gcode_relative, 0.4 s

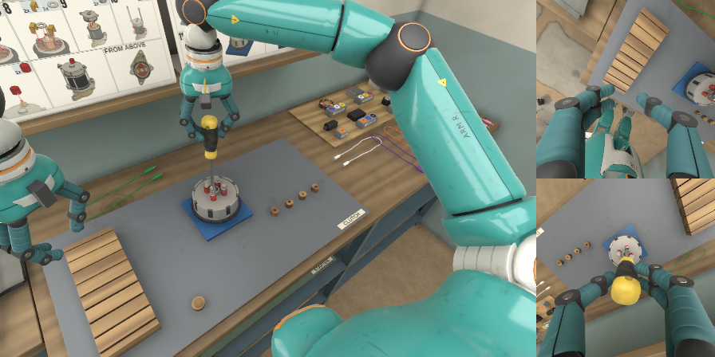R 560 -89 315, 0 0 -100, 46 89 0, 25, tips 0 -22 145, 12 20 146, -12 21 146. L 479 209 292, 0 0 -100, 50 -87 0, 30, tips 0 24 145, 12 -23 147, -12 -23 147. Base. Camera 130 133 692, 50 -47 -73, -60 -79 9

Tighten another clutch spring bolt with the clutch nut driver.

T1 G91 G1 X0.9 Y-0.2 Z-0.6 A-0.4 B0.1 C13.6 S28.7
T1 M100 (thumb) 0.0 -12.9 3.8
T1 M100 (index) 0.0 10.9 2.3
T1 M100 (middle) 0.0 12.4 3.0
T2 G91 G1 X0.0 Y0.0 Z0.0 A0.0 B0.0 C0.0 S29.5
